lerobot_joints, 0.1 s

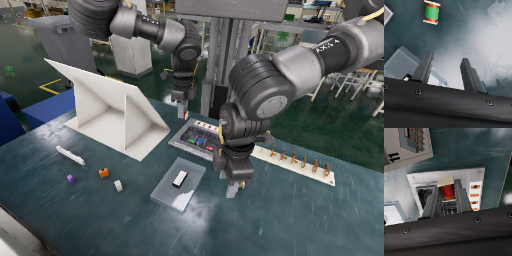R joints 70 4 -124 123 -71 -35 122, 261 -103 90, 0 -1 -100, -100 6 0, 23. L joints 70 11 -98 70 -72 -15 84, 530 111 87, 0 0 -100, 90 43 0, 47. Torso joints 921. Base. Camera 837 92 502, -75 -20 -62, -29 96 3
{"right_j1.pos": 70.4, "right_j2.pos": 4.3, "right_j3.pos": -123.7, "right_j4.pos": 123.2, "right_j5.pos": -70.9, "right_j6.pos": -34.9, "right_j7.pos": 122.2, "right_grip.pos": 21, "left_j1.pos": 69.5, "left_j2.pos": 10.9, "left_j3.pos": -98.2, "left_j4.pos": 70.1, "left_j5.pos": -71.9, "left_j6.pos": -14.7, "left_j7.pos": 83.8, "left_grip.pos": 43, "t1.pos": 920.5, "forward.pos": 0.0, "left.pos": 0.0, "turn_left.pos": 0.0}

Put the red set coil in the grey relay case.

{"right_j1.pos": 71.6, "right_j2.pos": -0.1, "right_j3.pos": -120.2, "right_j4.pos": 114.4, "right_j5.pos": -69.7, "right_j6.pos": -29.0, "right_j7.pos": 120.5, "right_grip.pos": 14, "left_j1.pos": 69.6, "left_j2.pos": 10.9, "left_j3.pos": -98.2, "left_j4.pos": 70.2, "left_j5.pos": -71.9, "left_j6.pos": -14.7, "left_j7.pos": 83.9, "left_grip.pos": 43, "t1.pos": 920.3, "forward.pos": 0.1, "left.pos": 0.0, "turn_left.pos": 0.0}
